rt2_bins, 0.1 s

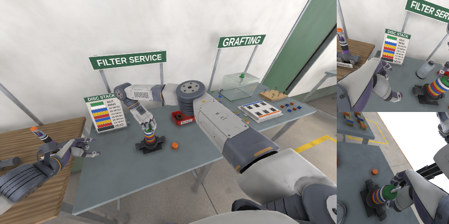R 559 -64 182, 0 0 -100, -82 -58 0, 49, tips 15 15 124, 23 78 125, 6 79 125, -10 40 66, -22 39 59. L 515 192 192, 26 -72 -64, -94 -33 -1, 49, tips 15 -3 124, 15 -90 126, 6 -43 74, -10 -40 66, -21 -39 60. Base. Camera 130 -29 649, 71 -26 -65, -34 -94 0

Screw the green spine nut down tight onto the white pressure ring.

0 128 128 128 128 129 113 162 128 129 127 128 131 128 128 131 127 128 128 128 128 128 128 128 128 128 128 128 128 126 128 128 128 128 128 128 128 128 128 128 128 128 128 128 128 128 128 128
